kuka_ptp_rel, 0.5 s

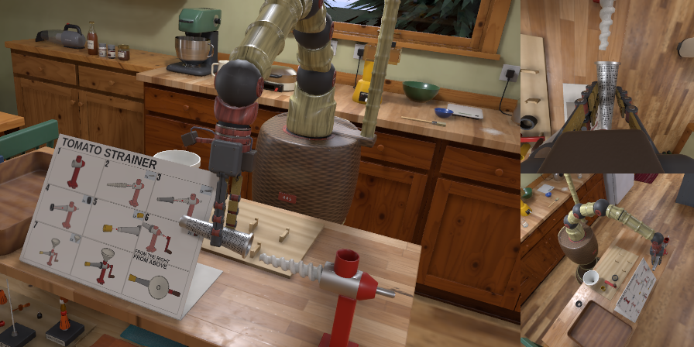R joints -4 44 12 59 0 55 -95, 837 55 194, 16 1 -99, 98 16 16, 34. Torso joints 251. Base. Camera 1537 370 641, -87 -31 -39, -37 93 9

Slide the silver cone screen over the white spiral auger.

PTP_REL {A1 -1.27, A2 -0.51, A3 1.40, A4 1.69, A5 -0.03, A6 -2.73, A7 2.06}
GRIP(0.0)
